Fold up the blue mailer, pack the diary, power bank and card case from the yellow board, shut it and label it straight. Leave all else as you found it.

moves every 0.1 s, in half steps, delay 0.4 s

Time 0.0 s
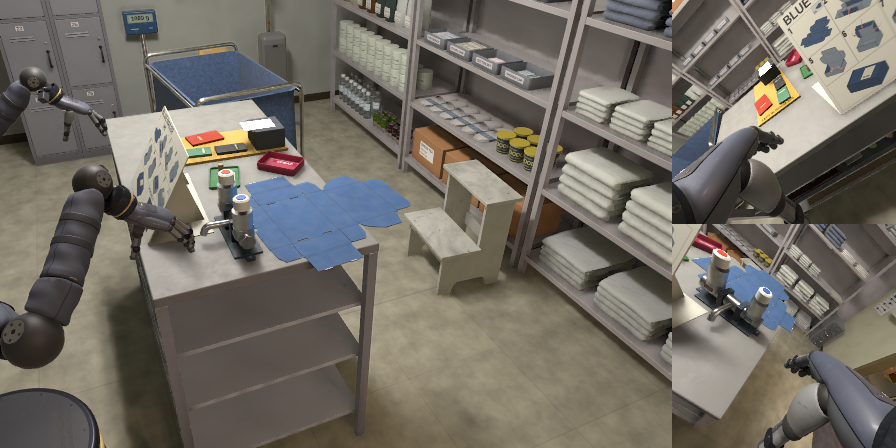C533 R405683502500600500590500543096t515488623i521606624m504606625r487607622l472604602e374672420 L297693672500600500410500457096t515512623i521394624m504394625r487393622l472396602e222695633

hold
R500496500 L500496500
R500488500e500488500 L500488500e500488500
R500476500e500474500 L500476500e500476500
R498464500e500464500 L500464498e500464500
R498454498e500458502 L500454498e500456500
R500444500e502452504 L500444500e500446502
R500450500e500452502 L500450500e500450500
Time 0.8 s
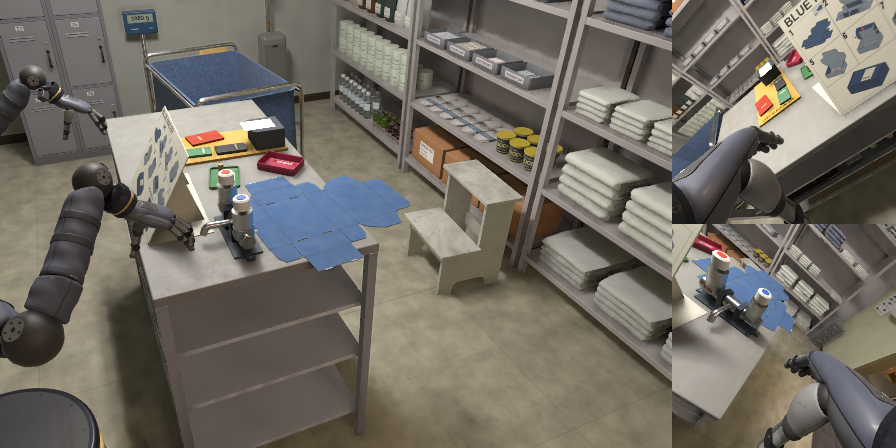C533 R405680502500600500590500543096t515488623i521606624m504606625r487607622l472604602e374669420 L297690672500600500410500457096t515512623i521394624m504394625r487393622l472396602e222692633

R500454500e500454500 L500454500e500454500
R500458500e500456498 L500456500e500458500
R500456500e500456500 L498456500e500456500
R500456500e500456500 L498458500e500458500
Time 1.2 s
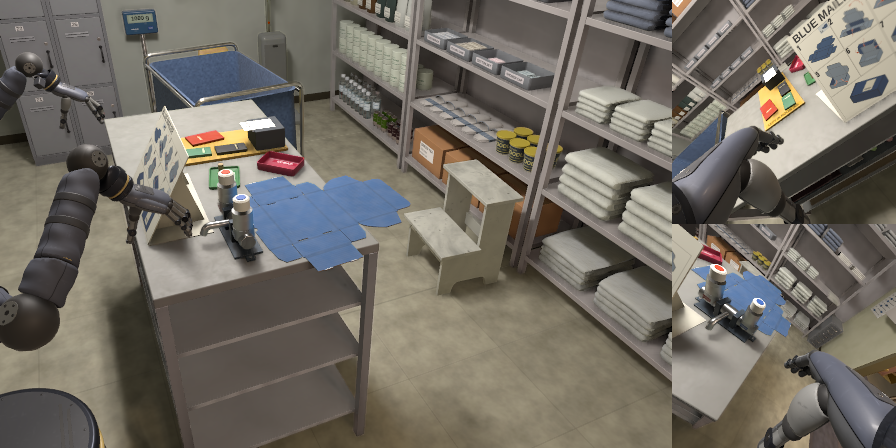C533 R405669502500600500590500543096t515488623i521606624m504606625r487607622l472604602e375659421 L297679672500600500410500457096t515512623i521394624m504394625r487393622l472396602e222681633

R500456500e500458500 L500458500e500458500
R500458500e500460500 L500458500e500458500
R500460498e500460500 L500458500e500458500
R500460498e500458498 L500458500e500460500
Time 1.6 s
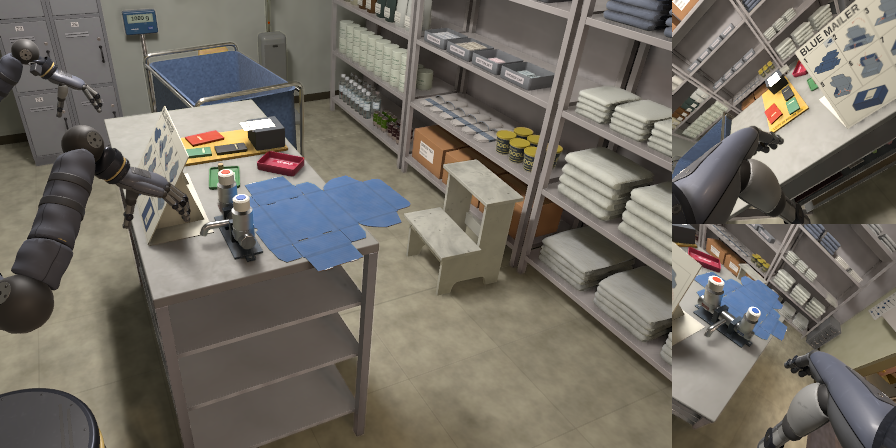C533 R405660502500600500590500543096t515488623i521606624m504606625r487607622l472604602e375650421 L297670672500600500410500457096t515512623i521394624m504394625r487393622l472396602e222672633

R500458500e500458498 L500458500e500458500
R500456500e500456500 L500458500e500456500
R500456500e500456500 L500456500e500456500
R500460500e500458498 L500458498e500460500
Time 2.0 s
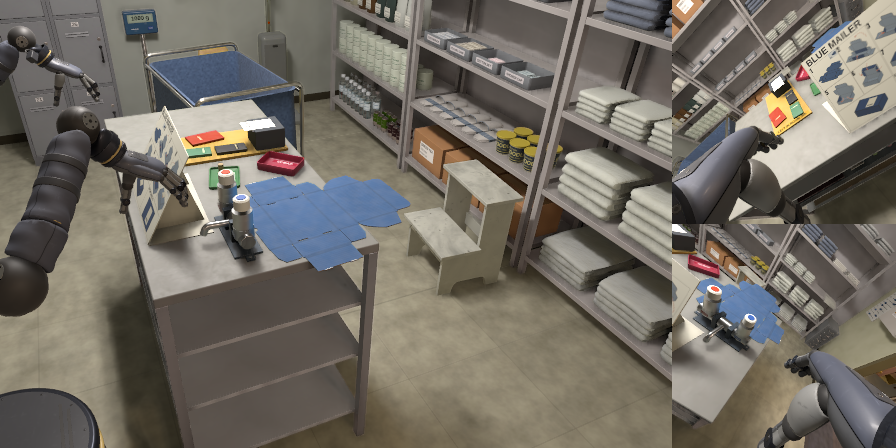C533 R405651502500600500590500543096t515488623i521606624m504606625r487607622l472604602e374641420 L297661672500600500410500457096t515512623i521394624m504394625r487393622l472396602e222663633

R500466500e500462498 L500466498e500468498
R500478500e498470496 L500478500e502478498
R500490500
hold
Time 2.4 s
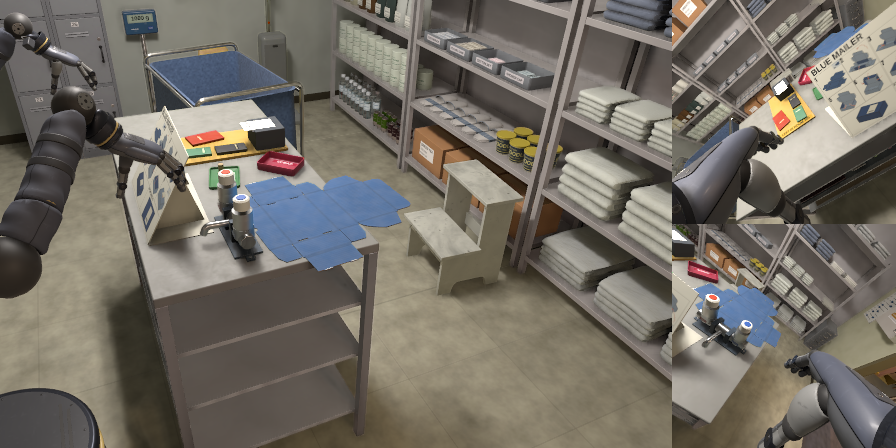C533 R405642502500600500590500543096t515488623i521606624m504606625r487607622l472604602e374631420 L297652672500600500410500457096t515512623i521394624m504394625r487393622l472396602e222654633

hold
hold
hold
R497504512502494498500t500503501i500497501m500497500r500497500l500498501 L511496479500502498500t500497501i500503501m500503500r500503500l500502501
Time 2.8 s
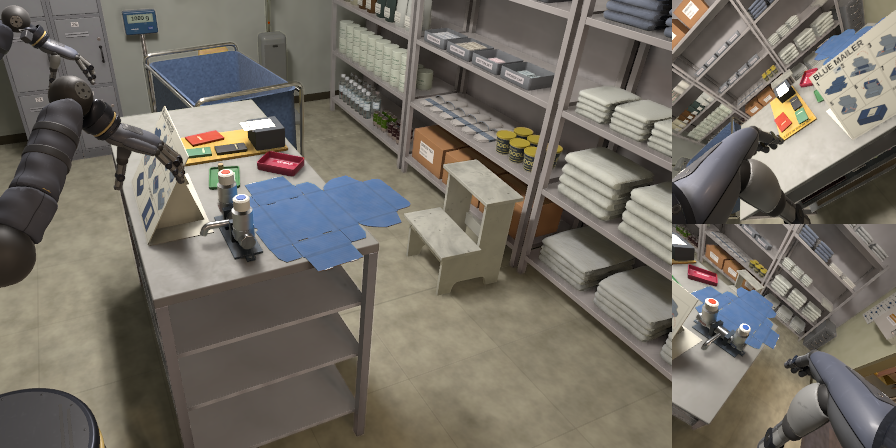C533 R405639502500600500590500543096t515488623i521606624m504606625r487607622l472604602e374628420 L297649672500600500410500457096t515512623i521394624m504394625r487393622l472396602e222651633

R493510528504488496500t500511501i500489501m500488500r500488500l500491504 L526496459502506498500t500489501i500511501m500512500r500512500l500509504
R490518543504482494500t500512501i500489501m500488500r500488500 L541496438502508496500t500488501i500511501m500512500r500512500
R490522552506478494500t500513500i500488500m500488500r500489500 L553494423502510494500t500487500i500512500m500512500r500512500
R489524559508474492500t500511500i500490500m500489500r500489500l501494503 L558494415502512494500t500489500i500510500m500511500r500511500l501506503
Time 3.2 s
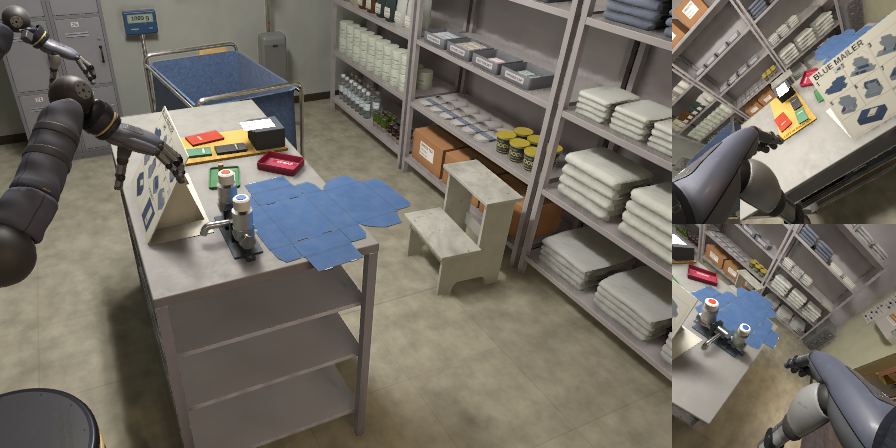C533 R405639503501600501590499544096t515488623i521605624m504606625r487606622l472604602e374628420 L298649670500600500409500458096t515512623i521395624m504394625r487394622l472396602e222651633

R487526561508472492500t500509501i500495500m500497500r500494500l501494503 L558494411502512494500t500491501i500505500m500503500r500507500l501506503
R487526559506474492500t500504500m500498500r500498500l501493503 L558496411500512494500t500496500m500502500r500502500l501507503
R487524559506474492500t500507500i500498500m500498500r500498500l500495501 L556494413500512492500t500493500i500502500m500502500r500502500
R489522555508476492500t501520498i500490500m500493500 L554494417502512492500t501480498i500510500m500507500
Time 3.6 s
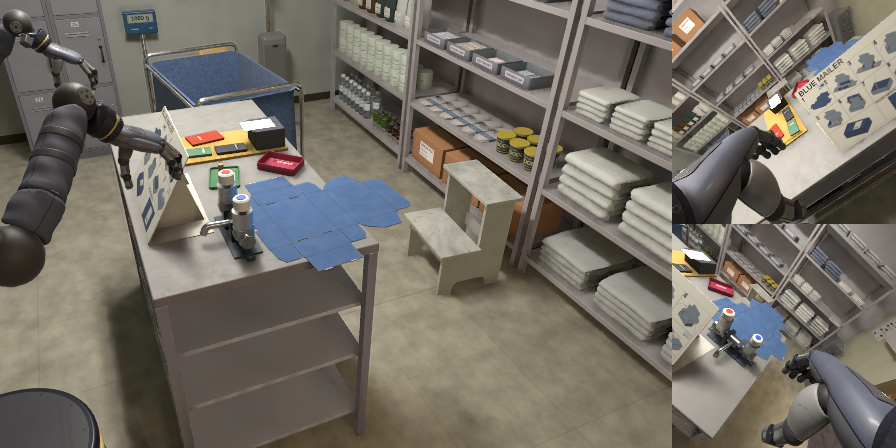C533 R403644514505600505581493558072t515504624i521590626m504591625r488591622l472595607e376631424 L309648655504600502407504464072t515496624i521410626m504409625r488409622l472405607e223649633

R490518547508480494500t500502500i500498500m500499500 L554494417502512492500t500498500i500502500m500501500e490382490
R493512530504486496500t500494500m500499500l500501500 L554494417500512494500t500506500m500501500e501372486
R497506516502492498500l500500499 L554494417500512494500e519386485
R500504506l500501500 L547496432500510494500e528416489
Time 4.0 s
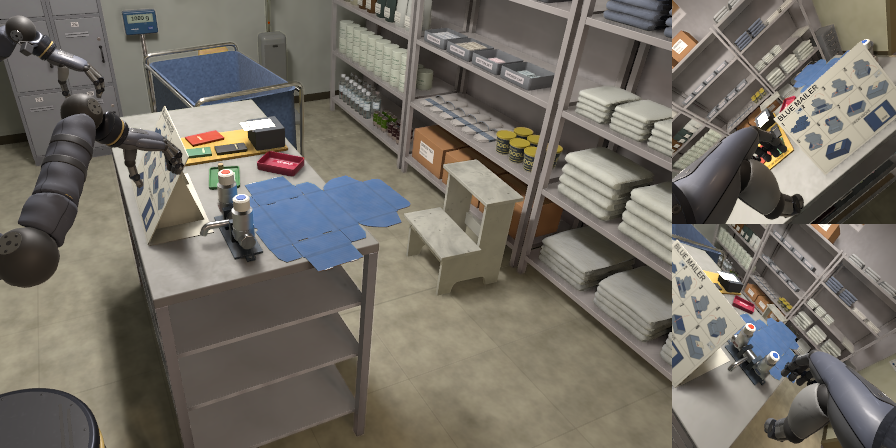C533 R400649527510599510568486572056t515514625i521585626m504586625r488587622l473586610e378635429 L321647637508600503404509473057t515486625i521415626m504414625r488413622l473412609e221635634

Rl499503499 L536496448500506494500
L519496473
Rl499503499 L506498492500502498500
R498498500l499503499
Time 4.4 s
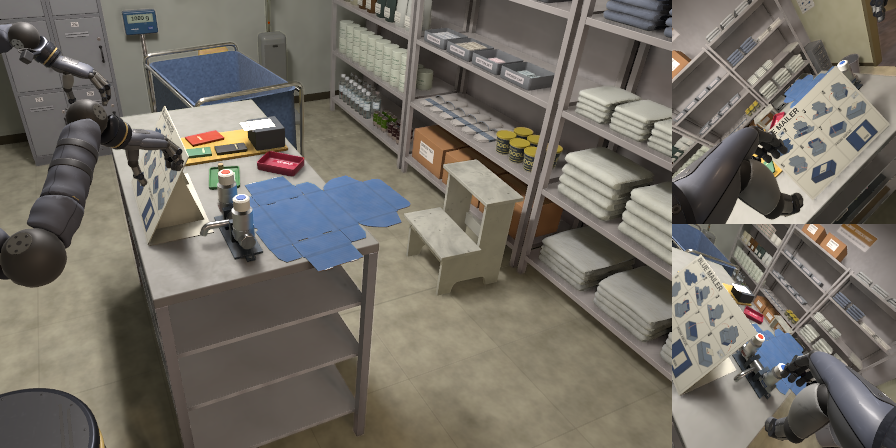C533 R399651531511599513563483576061t515509625i521585626m504586625r488586622l473585610e379637431 L332646620512599503403512481062t515491625i521415626m504414625r488414622l473412610e224610631

Rl499504499
hold
B500500496
Rl500502499 B500500488
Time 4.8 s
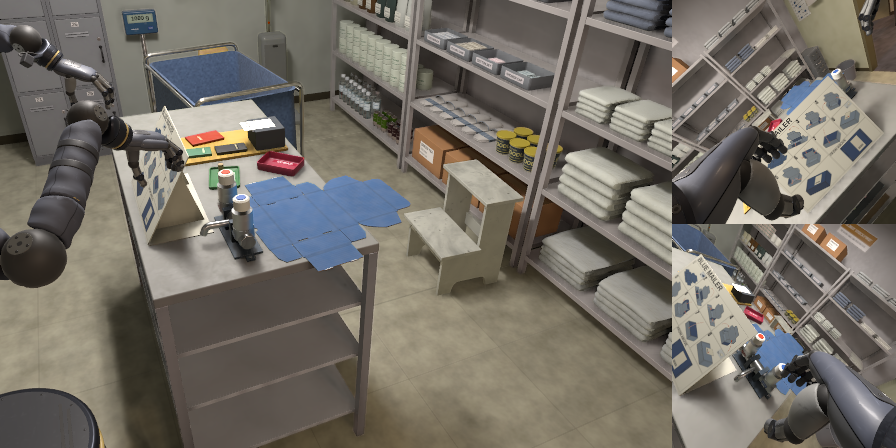C533 R399651532511599513563483576062t515508625i521586626m504586625r488586622l473586610e379637431 L334646617513599503403513482062t515491625i521414626m504414625r488414622l473412610e226606630

B500500478
L502500498 B500500469
R502500496 L504500496 B500500461
Rl499502499 B500500453
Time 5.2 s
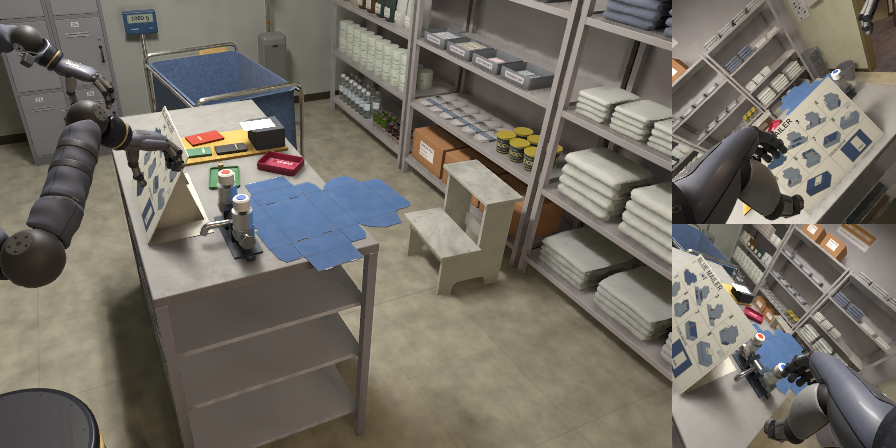C533 R400651530511599513564483575062t515508625i521586626m504586625r488586622l472589609e378637430 L336646616513599502402514484062t515491625i521414626m504414625r488414622l473412610e227607631

B500500446
R500500498 B500500440
B500500434
B500500428
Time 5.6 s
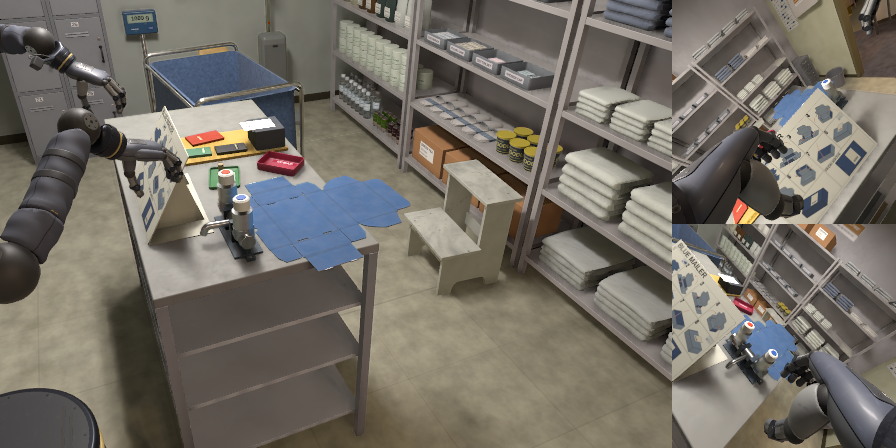C533 R402651514512599512572483567062t515508625i521586626m504586625r488586622l473586610e370637417 L348646607514599501401514494062t515491625i521414626m504414625r488414622l473412610e242606633

B500500424
L500498498 B500500421
R498500498 L500498498 B500500419
L500500498 B500500416
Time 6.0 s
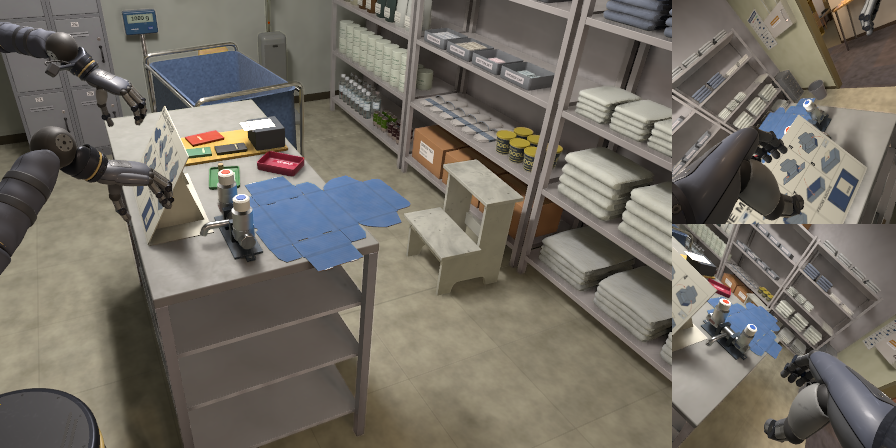C533 R403651486514599509583483552062t515508625i521586626m504586625r488586622l473585610e352637397 L368646588513599498402514514062t515491625i521414626m504414625r488414622l473412610e269606634

B500500416
B500500416
B500500418
B500500420
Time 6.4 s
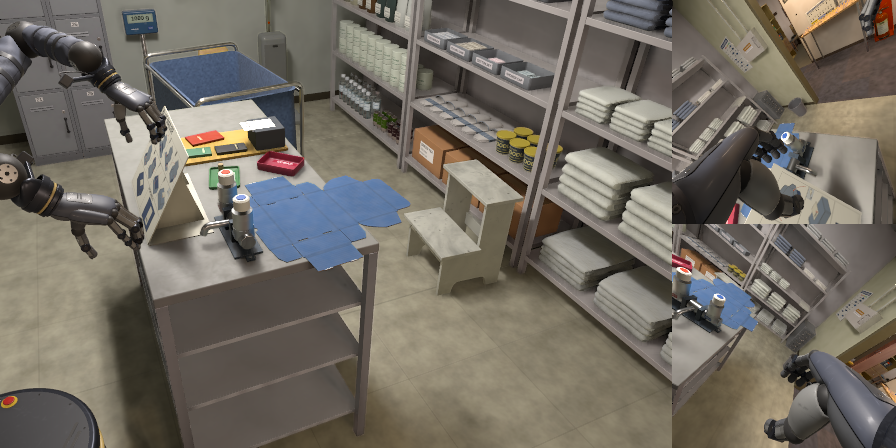C533 R395651452516599505594483531062t515508625i521586626m504586625r488586622l473585610e325637378 L386646559513599495408514537062t515491625i521414626m504414625r488414622l473412610e301606628

B500500423
B500500427
B500500432
B500500438
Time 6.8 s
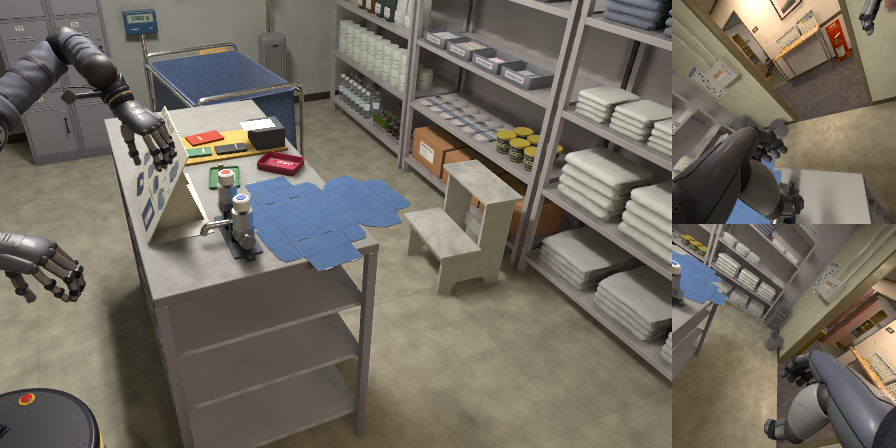C533 R380651421517599501598483507062t515508625i521586626m504586625r488586622l473585610e293637366 L397646527511599492420513558062t515491625i521414626m504414625r488414622l473412610e331606614

R500498502 B500500445
B500500452
L500500504 B500500460
R502500502 B500500468
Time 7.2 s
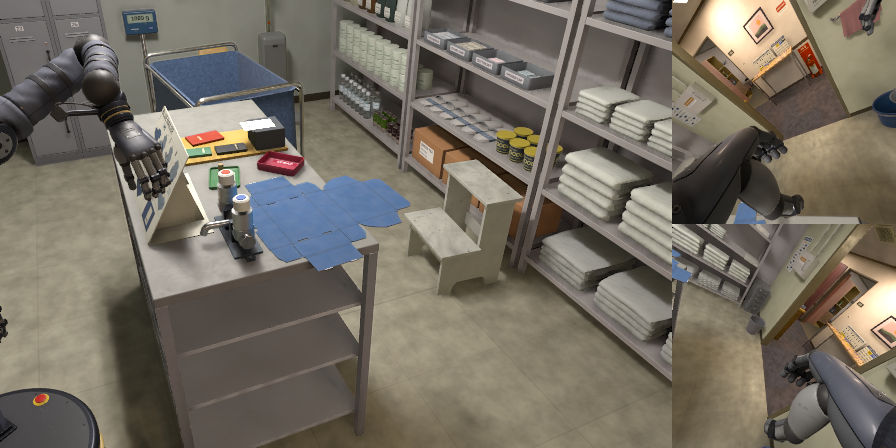C533 R361651398517599498598483487062t515508625i521586626m504586625r488586622l473585610e265637362 L399646498509599490433513573062t515491625i521414626m504414625r488414622l473412610e353606597

B500500477
B500500486
R502500502 L500498504 B501500494
B505500499
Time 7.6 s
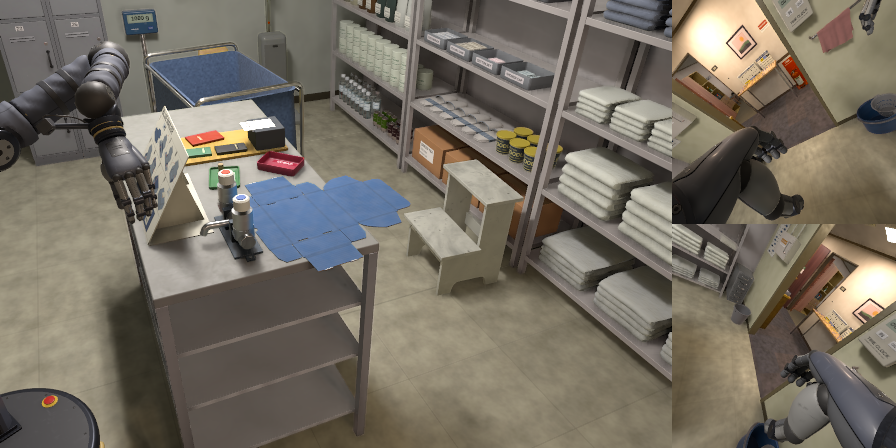C533 R348651386517599496595483475062t515508625i521586626m504586625r488586622l473585610e249637363 L398646481508599489443513581062t515491625i521414626m504414625r488414622l473412610e365606585

B514500501
B525500501
L506504494 B536500501
B545500500
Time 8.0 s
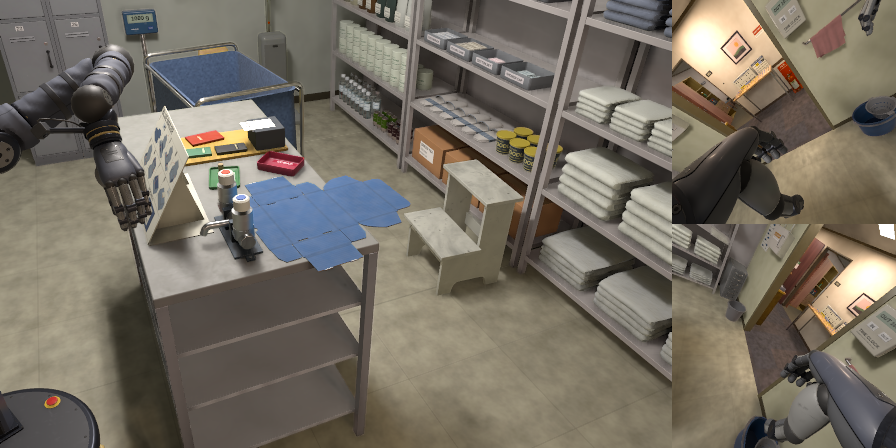C533 R346651384517599495595483472062t515508625i521586626m504586625r488586622l473585610e246637363 L398645478508599489445514582062t515491625i521414626m504414625r488414622l473412610e367606582

B553500500
B559500500
B564500501
B567500501
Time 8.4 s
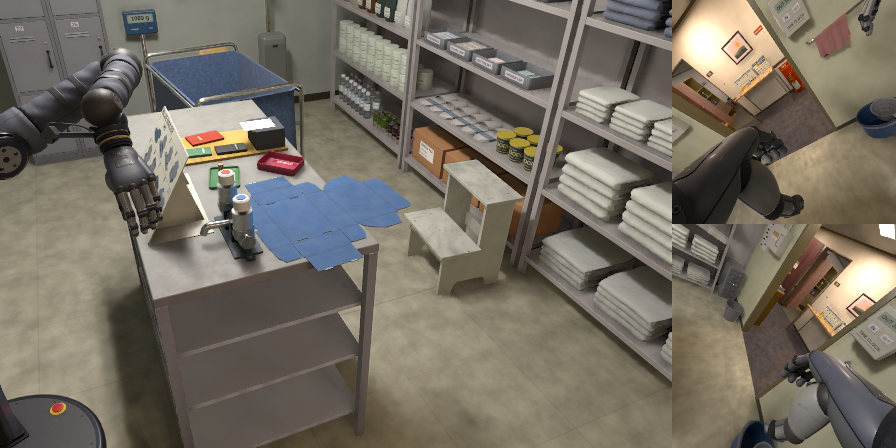C533 R357651375517598495595483473062t515508625i521586626m504586625r488586622l473585610e257637353 L409646469508599489445514582062t515491625i521414626m504414625r488414622l473412610e378607573

B568500500
B568500500
B566500500
B563500501
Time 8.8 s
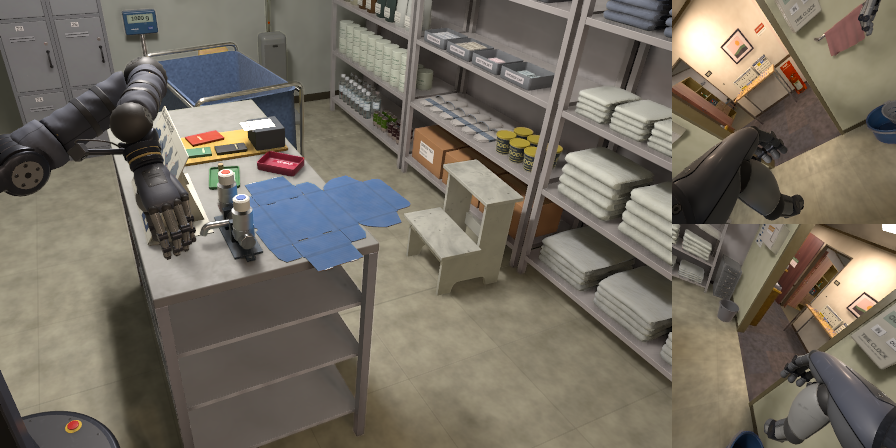C533 R377651357516599495595483473062t515508625i521586626m504586625r488586622l473585610e277637336 L429646451508599489445514582062t515491625i521414626m504414625r488414622l473412610e398606556

B557500500
B551500500
B542500500
B533500501
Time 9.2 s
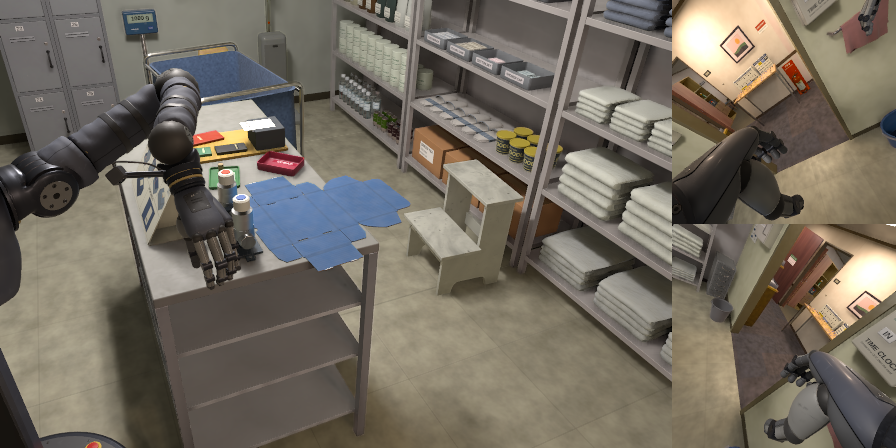C533 R399651338516599495595483473062t515508625i521586626m504586625r488586622l473585610e298637317 L451646432508599489445513582062t515491625i521414626m504414625r488414622l473412610e419606537

B523500500
B512500500
B505500502
R494496504 B505500508
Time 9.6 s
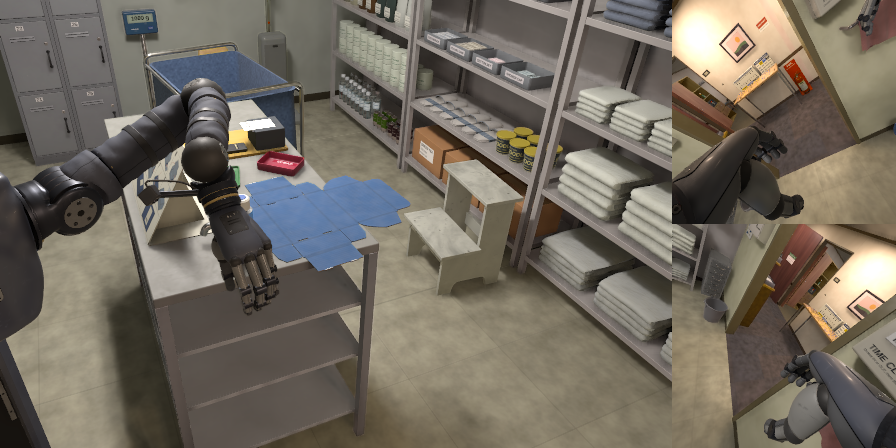C533 R413651326516599496595483473062t515508625i521586626m504586625r488586622l473585610e313637305 L465646420507599489445513582062t515491625i521414626m504414625r488414622l473412610e433606525

B510500517
L504502498 B517500526
R508504498500500500500 L508504498 B523501535
B529501543
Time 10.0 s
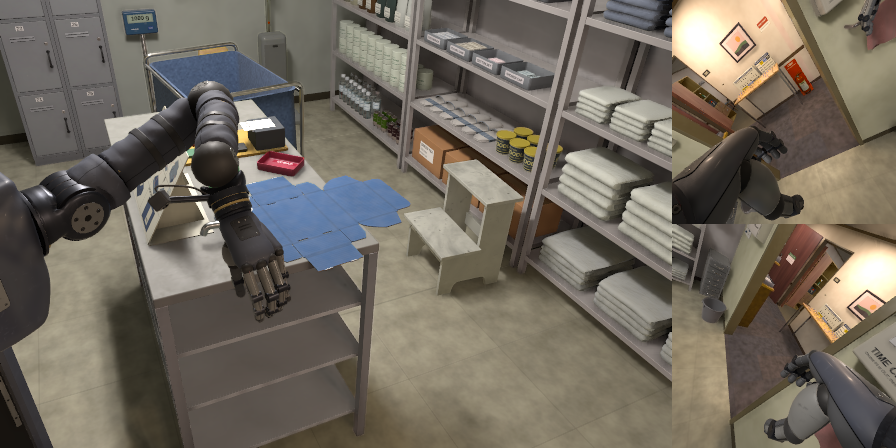C533 R416651325517599495595483474062t515508625i521586626m504586625r488586622l473585610e317637302 L467645419508599489444514582062t515491625i521414626m504414625r488414622l473412610e436606523

R504502502 B533502550
L500500504 B538502557
R502500502 B542502564
B545503568
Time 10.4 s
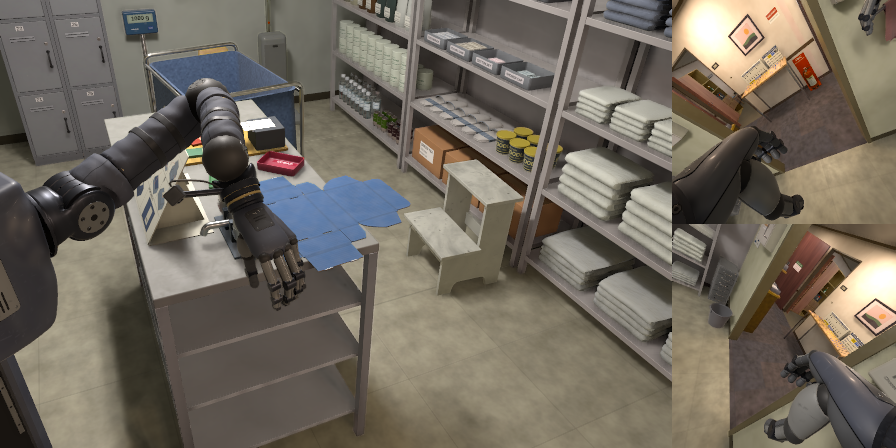C533 R435651328517598497597482483062t515508625i521586626m504586625r488586622l473585610e337637296 L476646427509599490436514576062t515491625i521414626m504414625r488414622l473412610e434607528

B548503574
B551504577
B554504580
B555504582
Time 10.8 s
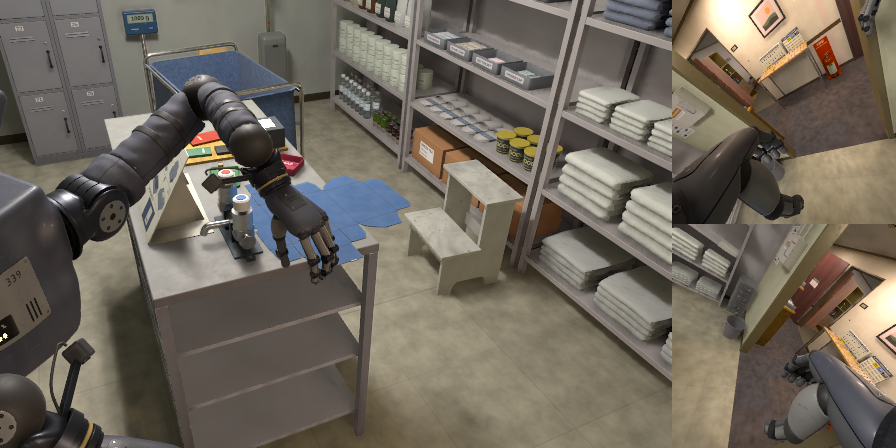C533 R467651339518598500598482501062t515508625i521586626m504586625r488586622l473585610e378637289 L490646444511599492423514563062t515491625i521414626m504414625r488414622l473412610e430607536

R502500504 B555504582
L500500502 B555505583
R498498502 B554505583
B553504579
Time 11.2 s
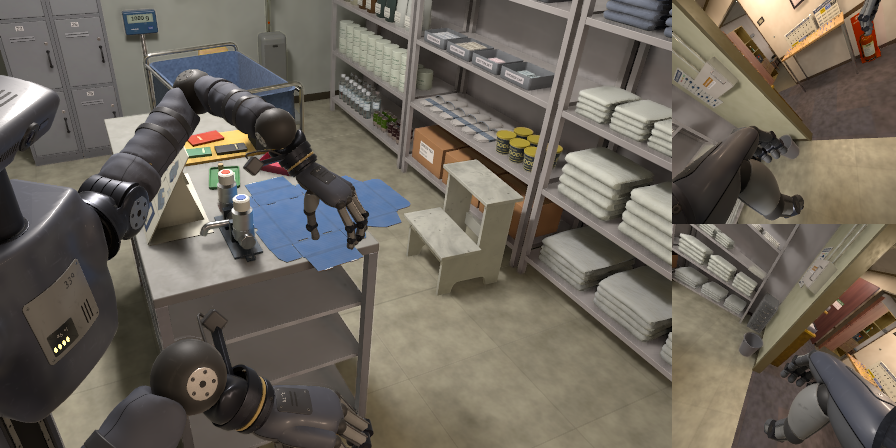C533 R506651362517598504595483525062t515508625i521586626m504586625r488586622l473585610e431637292 L503646469512599494411514543062t515491625i521414626m504414625r488414622l473412610e423607544

B551504575
B549504573
B546504569
B542503561
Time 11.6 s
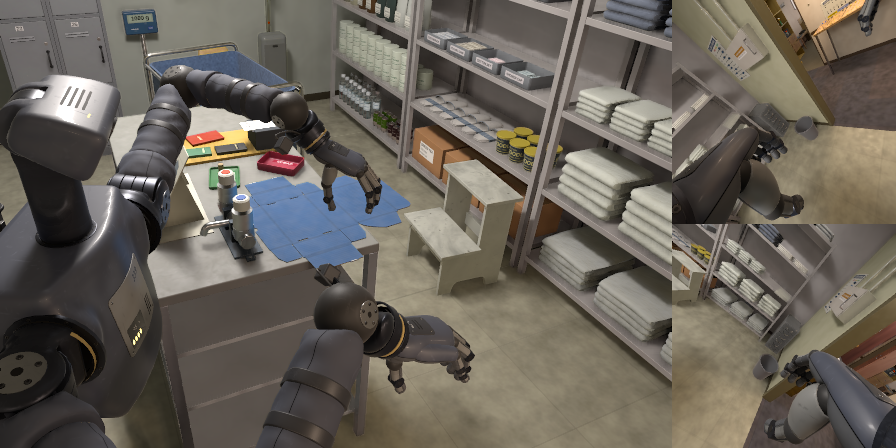C533 R539651395515598508586483547062t515508625i521586626m504586625r488586622l473585610e483637309 L509646498513599497403514519062t515491625i521414626m504414625r488414622l473412610e413607550

B537503554
B533502548
R496498496 L498498496 B528502541
R498498496 B523502533
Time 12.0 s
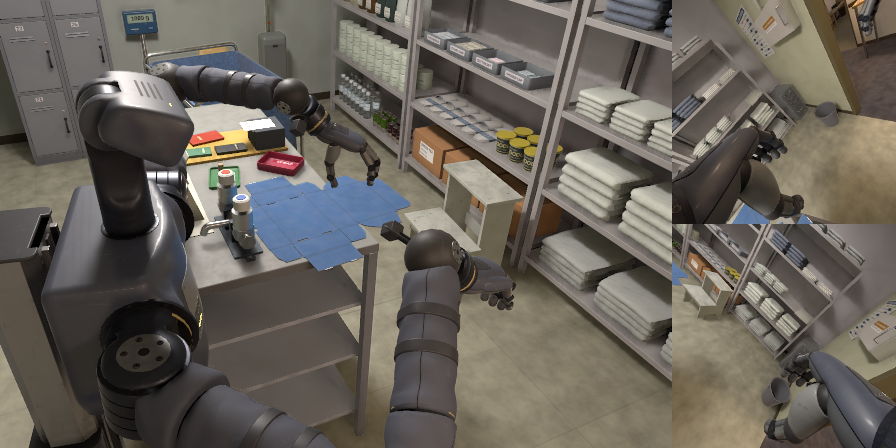C533 R560651428513599511575483564062t515508625i521586626m504586625r488586622l473585610e523637333 L510646523513599500401513499062t515491625i521414626m504414625r488414622l473412610e404607554

B517501526
B511501516
R498498494 L500498496 B505501509
B504501504
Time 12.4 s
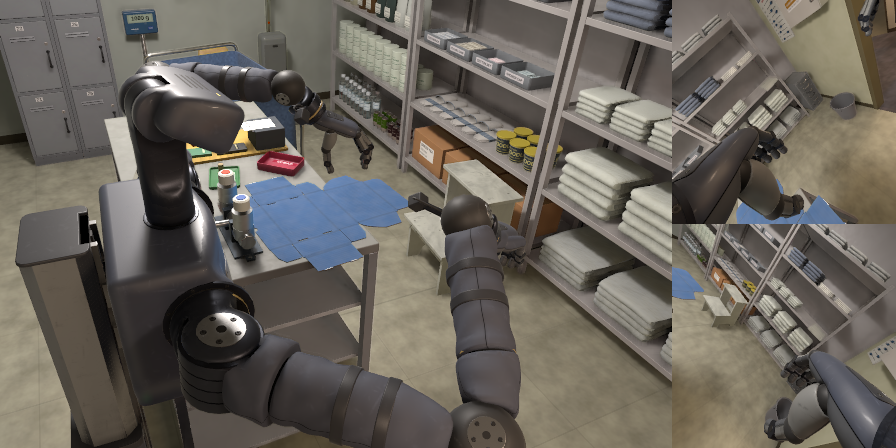C533 R569651451511599513566483574062t515508625i521586626m504586625r488586622l473585610e545637351 L507646538513599502402513486062t515491625i521414626m504414625r488414622l473412610e399607555

B508501502
B515501502
B522501500
B530501496
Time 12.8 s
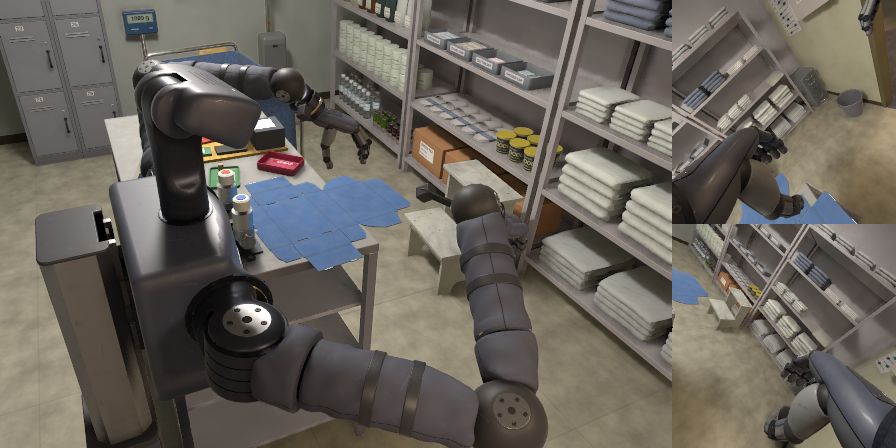C533 R571651456511598513563483575062t515508625i521586626m504586625r488586622l473585610e550637355 L507646542513599502402513483062t515491625i521414626m504414625r488414622l473412610e399606556

B537501493
B543500493
L502500500 B549500492
B555500493
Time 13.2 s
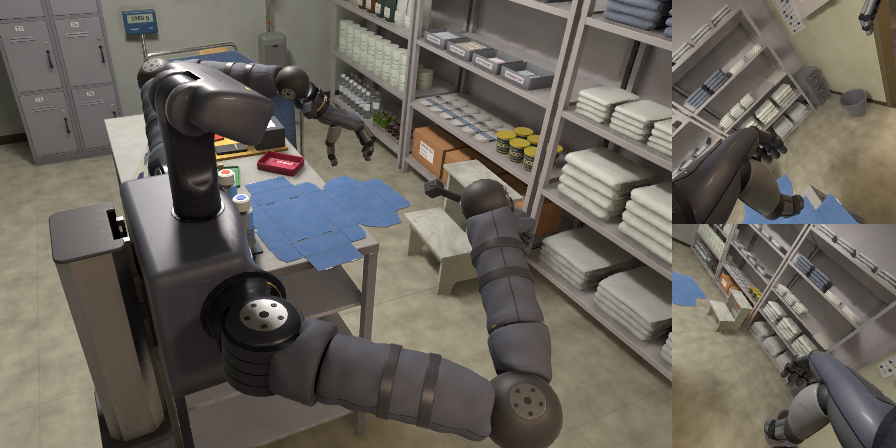C533 R578651462511598514562482576062t515508625i521586626m504586625r488586622l473585610e559637361 L513646547514599503403514481062t515491625i521414626m504414625r488414622l473412610e404606559

B559499494
B563499493
B567499494
B570499496
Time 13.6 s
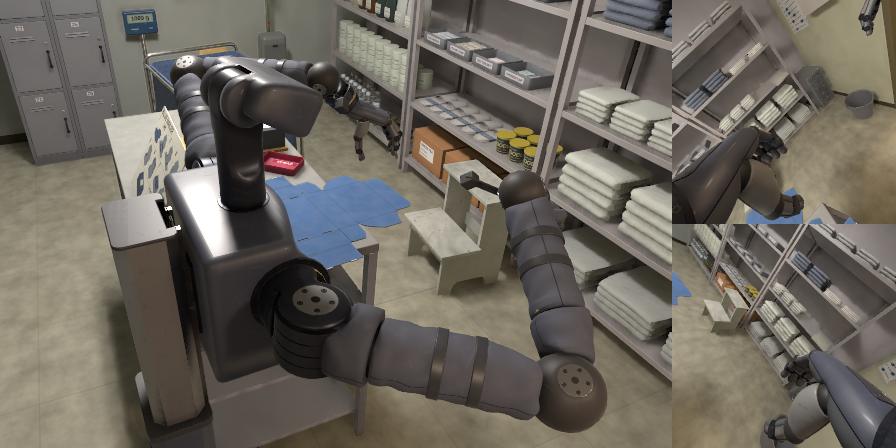C533 R597651470511598514562482576062t515508625i521586626m504586625r488586622l473585610e578637370 L531645555514599503403514482062t515491625i521414626m504414625r488414622l473412610e423606568

B572499497
B573499497
B574499498
B573498499
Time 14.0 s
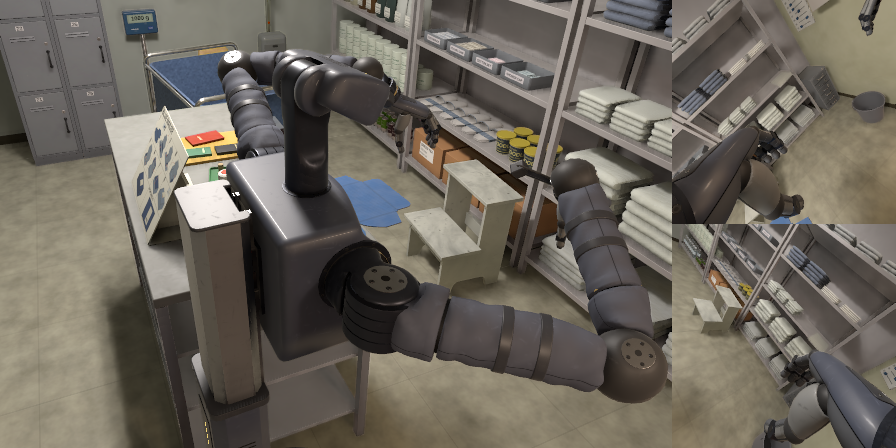C533 R623651482511598513563482576062t515508625i521586626m504586625r488586622l473585610e603637381 L558646567513599503403514482062t515491625i521414626m504414625r488414622l473412610e449606580

B572499499
B570499501
B568499502
B565499501
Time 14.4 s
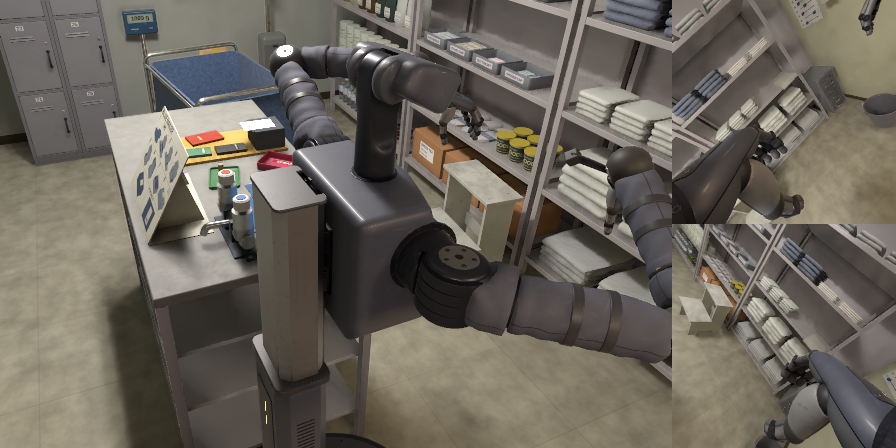C533 R652651494511598513563483575062t515508625i521586626m504586625r488586622l473585610e631637394 L587646580513599502402514483062t515491625i521414626m504414625r488414622l473412610e479606594

B561499502
B556499502
B551499502
B545499503
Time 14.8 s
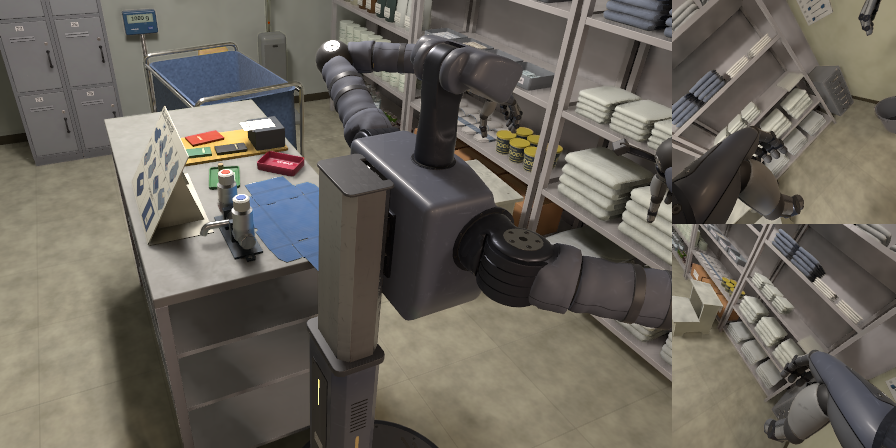C533 R678651506511598513563483575062t515508625i521586626m504586625r488586622l473585610e657637406 L614646592513599502402513483062t515491625i521414626m504414625r488414622l473412610e505606606

B539499503
B532499503
B525499502
B518500502
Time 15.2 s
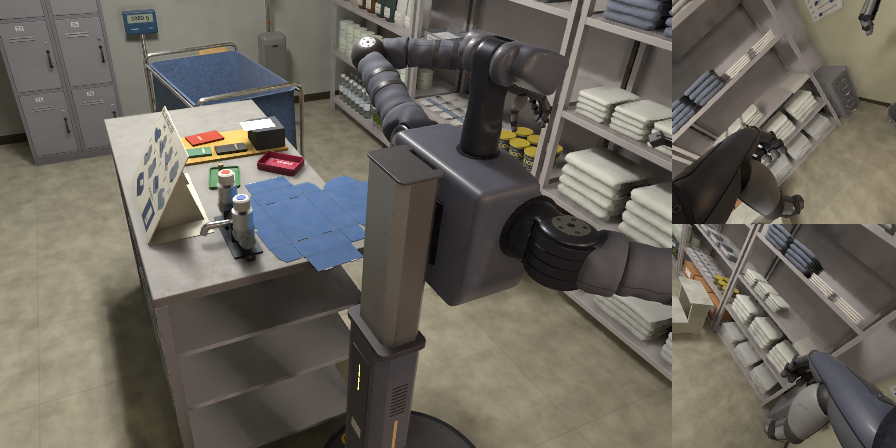C533 R699651516511598513563483575062t515508625i521586626m504586625r488586622l473585610e677637415 L634646602513599502402513483062t515491625i521414626m504414625r488414622l473412610e526606616

B511500501
B505499501
B504499503
B509500509
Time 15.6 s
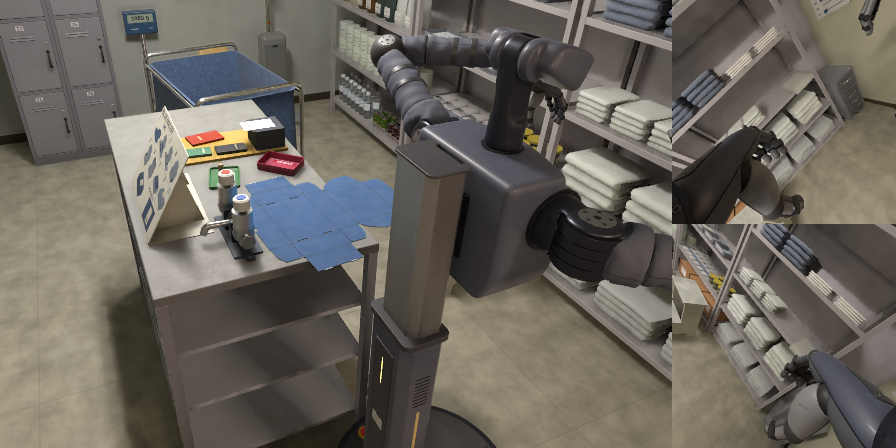C533 R709651521511599513563483576062t515508625i521586626m504586625r488586622l473585610e688637421 L644646607513599502402513483062t515491625i521414626m504414625r488414622l473412610e535606620

B515500517
B522500526
R506504506 L504504506 B528500533
R502502506 B534501542
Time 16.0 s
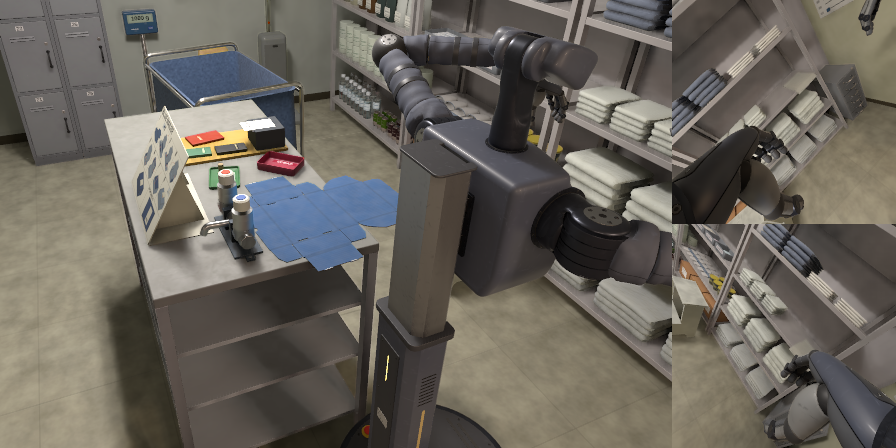C533 R710650524511598514562482576062t515508625i521586626m504586625r488586622l473585610e691637423 L644645609514599503403514481062t515491625i521414626m504414625r488414622l473412610e536606621

B539501549
L498500502 B544502555
B548503560
B553504566
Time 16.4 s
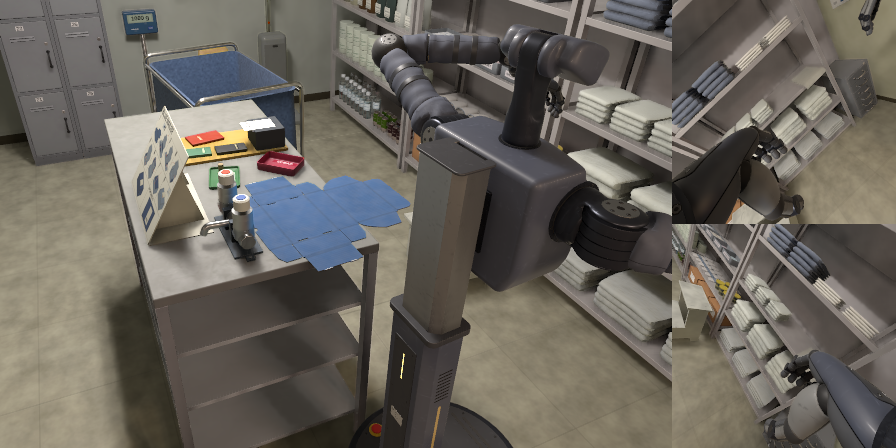C533 R718651541510598515555482581062t515508625i521586626m504586625r488586622l473585610e707637439 L644646620513599504405514473062t515491625i521414626m504414625r488414622l473412610e535607623

B558504569
R498500504 B562505572
B564505576
L498502502 B567506579
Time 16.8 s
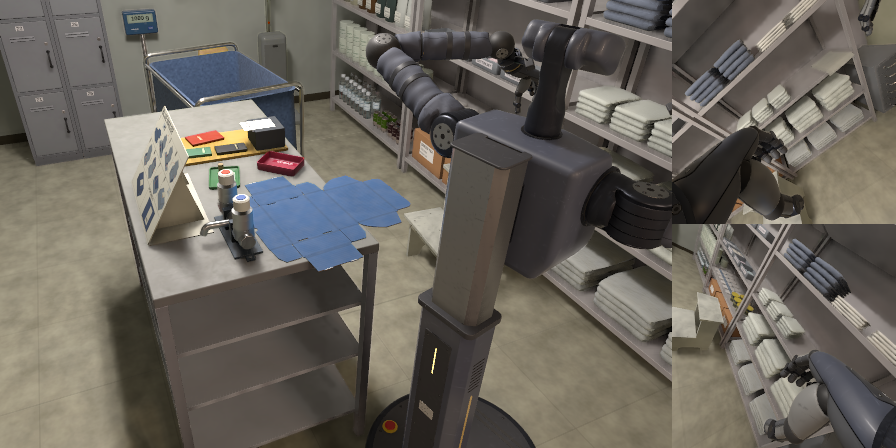C533 R724651575507598516541482589062t515508625i521586626m504586625r488586622l473585610e731637473 L639645640512599506410514458062t515491625i521414626m504414625r488414622l473412610e531607625

B570506580
B572506582
B573506582
L498500502 B574507584
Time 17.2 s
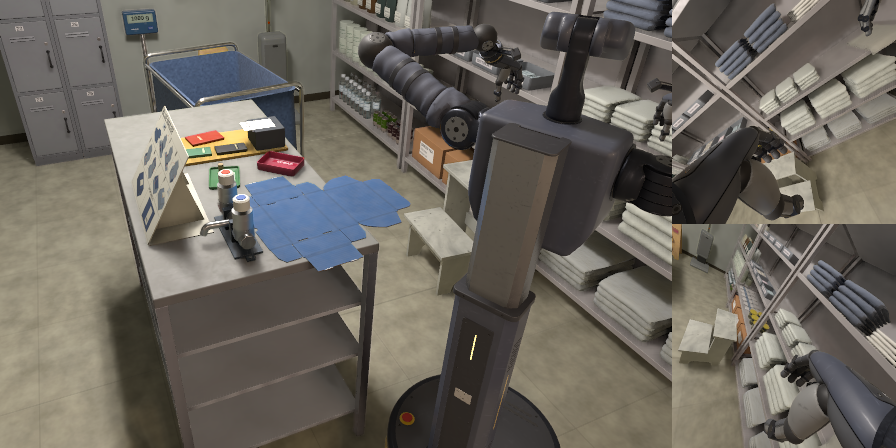C533 R725651621503598517520483596062t515508625i521586626m504586625r488586622l473585610e754637523 L627646666510599509422514439062t515491625i521414626m504414625r488414622l473412610e525607627

B575507584
B574507583
B573506582
B572506581
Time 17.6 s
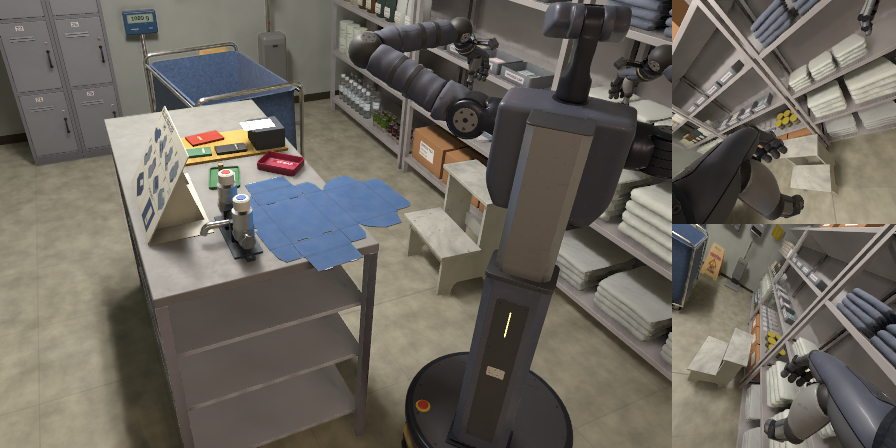C533 R714651672499598517495483598062t515508625i521586626m504586625r488586622l473585610e766637585 L608646691508599511440513421062t515491625i521414626m504414625r488414622l473412610e518607627

B571506580
B569506578
B567506575
L498500498 B563505571
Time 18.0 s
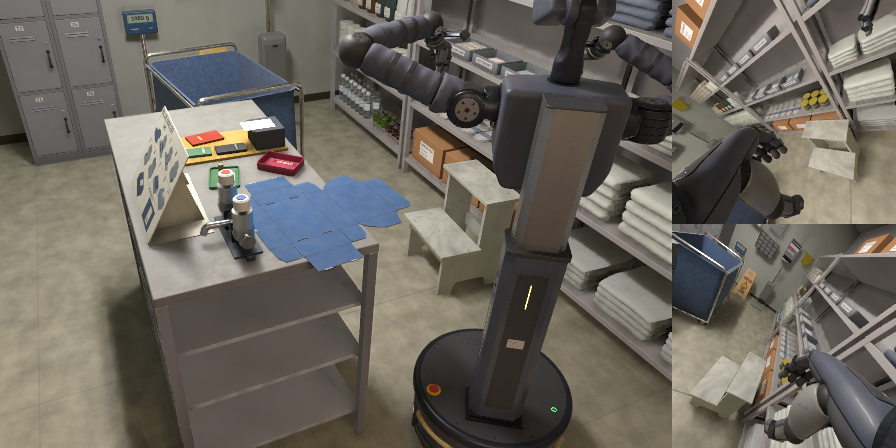C533 R689651719495598517471483594062t515508625i521586626m504586625r488586622l473585610e762637648 L582646711505599513462514409062t515491625i521414626m504414625r488414622l473412610e512607627

B560505566
B556504561
B552504557
B546504551
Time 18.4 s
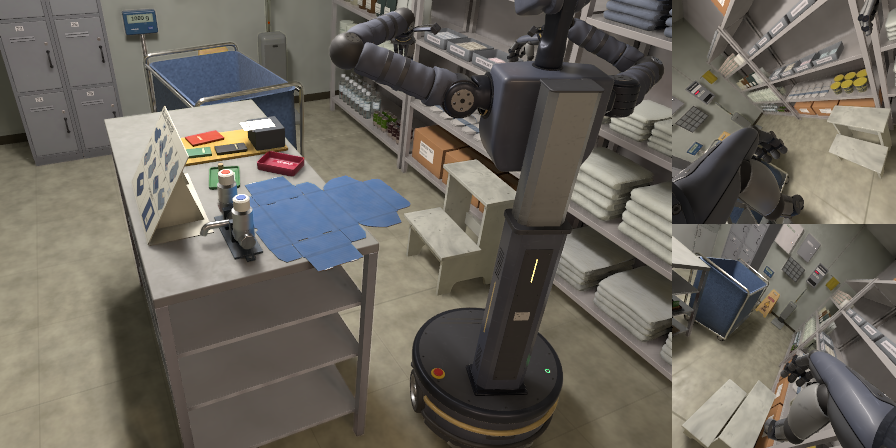C533 R657651756491599515450483585062t515508625i521586626m504586625r488586622l473585610e745637703 L555646723502599513484513402062t515491625i521414626m504414625r488414622l473412610e506607625

B542503545
R502498496 L502498498 B537502536
B531502530
B525502525
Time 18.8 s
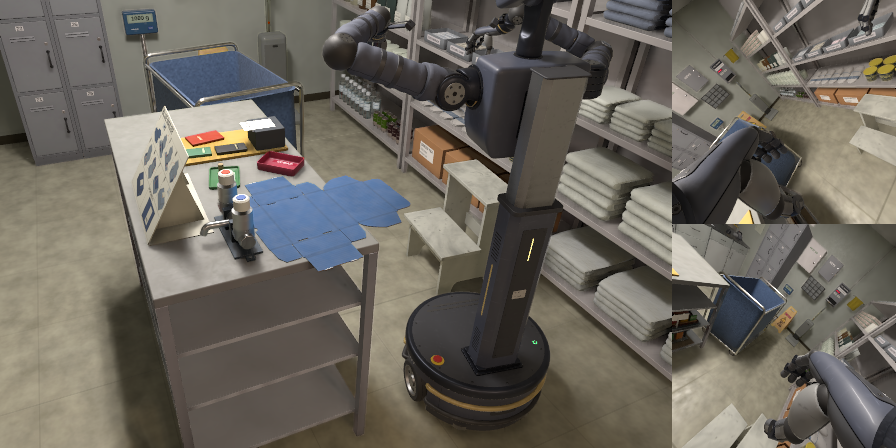C533 R626651779488599513435483574062t515508625i521586626m504586625r488586622l473585610e722637743 L532646727500599513503513401062t515491625i521414626m504414625r488414622l473412610e502607621

B520501517
R504496496 B514501509
B508501505
L504498500
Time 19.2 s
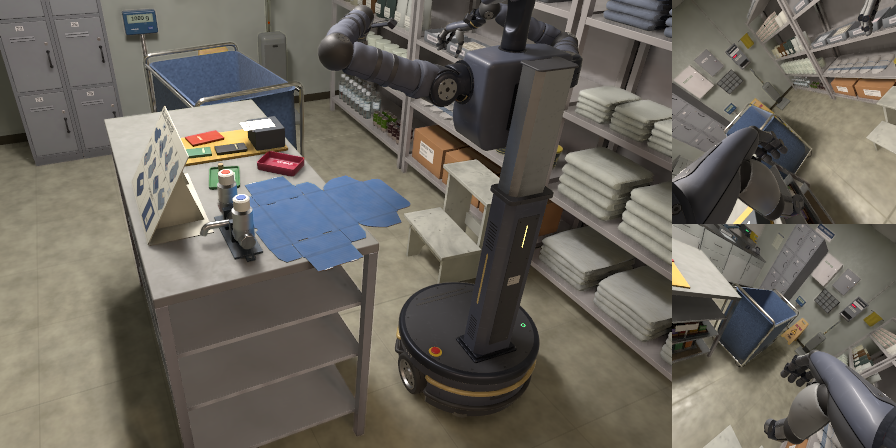C533 R605651790487599511427483566062t515508625i521586626m504586625r488586622l473585610e705637765 L518646728498599513514513402062t515491625i521414626m504414625r488414622l473412610e500607620

R504498498
hold
hold
hold
